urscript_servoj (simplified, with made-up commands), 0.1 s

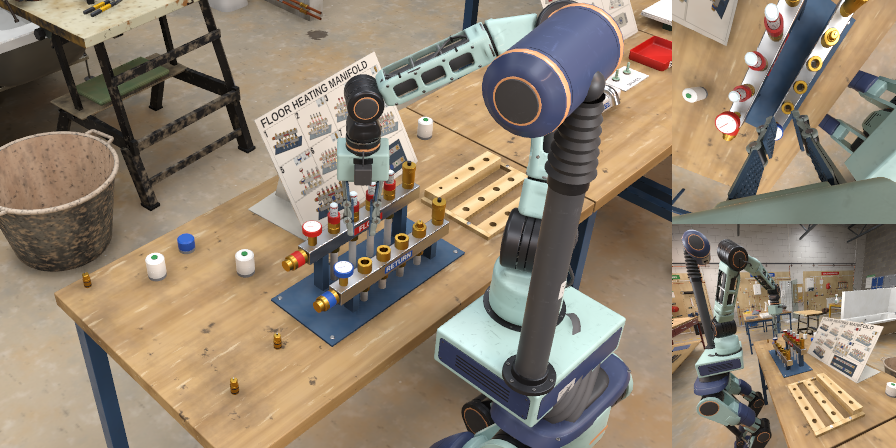R joints 64 32 98 125 -35 65 97, 358 95 203, 0 -1 -100, -70 -71 0, 29. Torso joints 322. Base. Camera -569 1048 1253, 57 -54 -62, -69 -72 0
servoj([1.1191, 0.5498, 1.7143, 2.1789, -0.6127, 1.1355, 1.6849])
rq_move(202)
set_torso([0.322])
set_base([0.000, 0.000, 0.0000])

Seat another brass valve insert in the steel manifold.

servoj([0.8421, 0.5223, 1.5489, 2.1370, -0.6033, 1.0713, 1.7942])
